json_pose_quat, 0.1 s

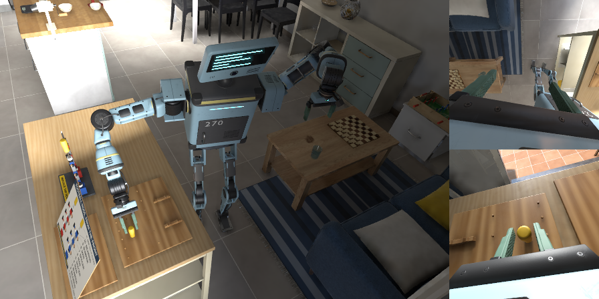R 470 -517 68, 70 18 -69, 25 -97 1, 39. L 334 367 513, 0 0 -100, 0 -100 0, 110. Base. Camera 1307 -389 1403, -67 23 -71, 25 97 8
{"right": {"position": [0.470, -0.517, 0.068], "rotation": [0.046, -0.912, -0.116, -0.392], "gripper": 0.039}, "left": {"position": [0.334, 0.367, 0.513], "rotation": [0.000, 1.000, 0.000, -0.001], "gripper": 0.110}, "base": [0.000, 0.000, 0.000]}

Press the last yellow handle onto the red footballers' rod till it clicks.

{"right": {"position": [0.470, -0.517, 0.061], "rotation": [0.046, -0.911, -0.116, -0.392]}}
